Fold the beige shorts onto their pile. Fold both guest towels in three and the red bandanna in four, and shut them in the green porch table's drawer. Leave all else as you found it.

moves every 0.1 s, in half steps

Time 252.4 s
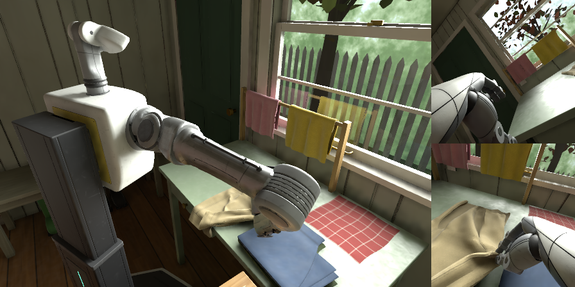C527 R542686453479592533584500554000t518546633i525560636m505557634r489554632e529584357 L403667517552571548448571452078t511496634i525402635m507401635r489401632e305635543

Rt500509496i499493497m501500500r500506500
Rt499495500i500501499m501504501r500503499
Rt499494501i500502500m500504501r500506500
Rt499494501m500504501r500505500
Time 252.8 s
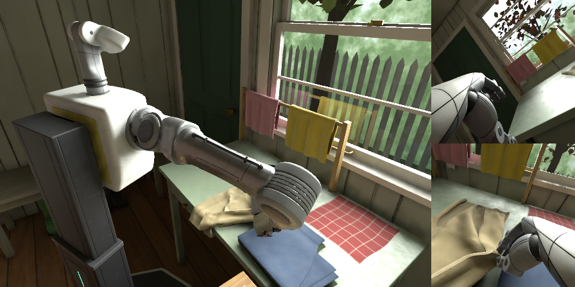C527 R542686452480593532584500554003t517542634i525561635m507560635r489558631e530583357 L403667517552571548448571452078t511496634i525402635m507401635r489401632e305635543

Rt499495501i500503501r500505500
Ri500503500m500503500r500504500
hold
hold
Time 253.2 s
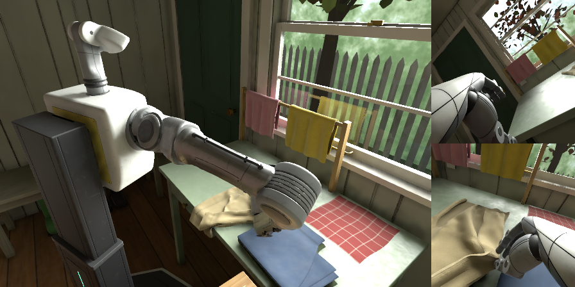C527 R542686452480593532584500554011t516537635i525564635m506564635r489565631e530583357 L403667517552571548448571452078t511496634i525402635m507401635r489401632e305635543

Rr500501500
Rt500497500i500503500m500503500r500503500
hold
hold
hold
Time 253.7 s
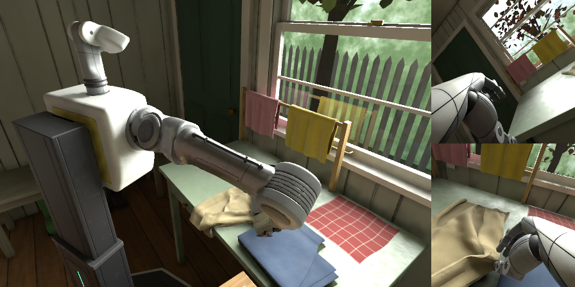C527 R542686452480593532584500554017t516534635i525567635m506567635r489568631e530583357 L403667517552571548448571452078t511496634i525402635m507401635r489401632e305635543

hold
Rt500499500i500501500m500501500r500501500
Rt500497500i500503500m500503500r500503500
Rr500503500
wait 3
Rt500499500i500501500m500501500r500501500
Rt500497500i500503500m500503500r500503500
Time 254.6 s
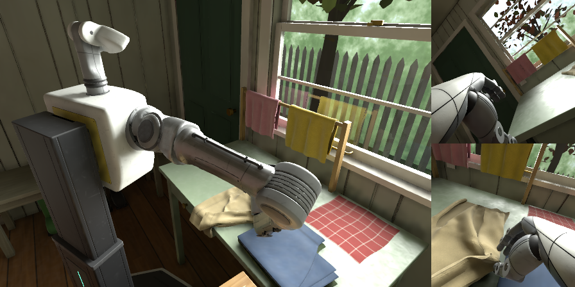C527 R542686452480593532584500554023t515531635i525570635m507570635r489571631e530583357 L403667517552571548448571452078t511496634i525402635m507401635r489401632e305635543

hold
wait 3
Rr500501500
Rt500497500i500503500m500503500r500503500
Rr500503500
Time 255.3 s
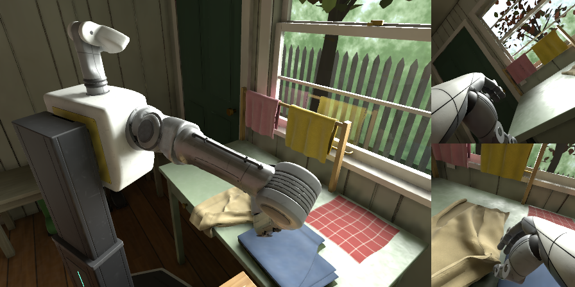C527 R542686452480593532584500554030t515528635i525574635m507574635r489574631e530583357 L403667517552571548448571452078t511496634i525402635m507401635r489401632e305635543

hold
hold
hold
R498496499
R498486496498500496500t500498500i500502500m500502500r500502500
